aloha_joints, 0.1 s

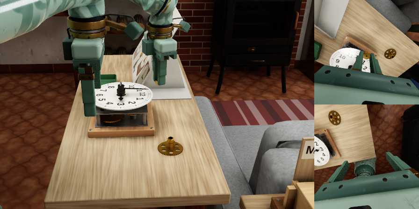R joints 133 36 -101 112 -99 106 -140, 456 -133 1002, 0 0 -100, 0 -100 0, 110. L joints 122 22 -112 76 138 -96 98, 606 142 918, 0 1 -100, 35 -94 -1, 19. Torso joints 209. Base. Camera 534 -768 1304, 7 89 -46, 100 -7 1
[2.130, 0.391, -1.956, 1.327, 2.415, -1.683, 1.717, 0.18, 2.328, 0.626, -1.770, 1.955, -1.735, 1.843, -2.447, 1.00, 0.209, 0.000, 0.000, 0.000]

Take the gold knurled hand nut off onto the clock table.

[2.031, 0.359, -1.905, 1.226, 2.343, -1.680, 1.487, 0.00, 2.328, 0.626, -1.770, 1.955, -1.735, 1.843, -2.447, 1.00, 0.209, 0.000, 0.000, 0.000]
